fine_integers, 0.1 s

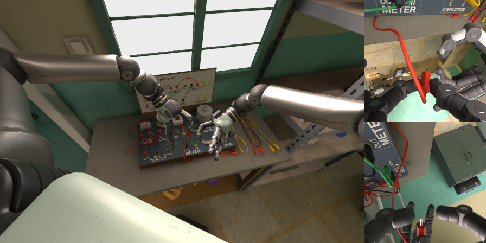R 452 83 179, -67 56 -49, -73 -60 33, 23, tips 0 -21 129, 23 102 129, 0 19 130, -23 102 129. L 441 137 219, -11 -71 -70, 63 -59 50, 5, tips 0 12 144, 23 -78 145, 0 -11 146, -23 -77 145. Base. Head 22 50. Camera 127 31 681, 59 24 -77, 38 -93 0
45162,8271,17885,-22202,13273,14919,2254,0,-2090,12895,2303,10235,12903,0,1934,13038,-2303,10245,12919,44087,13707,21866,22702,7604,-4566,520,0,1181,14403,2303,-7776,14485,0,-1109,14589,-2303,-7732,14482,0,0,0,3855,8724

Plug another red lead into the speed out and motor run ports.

46831,5469,16878,-23207,14467,13066,2304,0,-2078,12901,2303,10251,12887,0,1945,13030,-2303,10245,12917,44160,14447,22678,22700,7596,-4580,0,0,-1492,12922,2303,-7739,14502,0,2805,11898,-2303,-7741,14474,-8,-6,-3,3850,8723
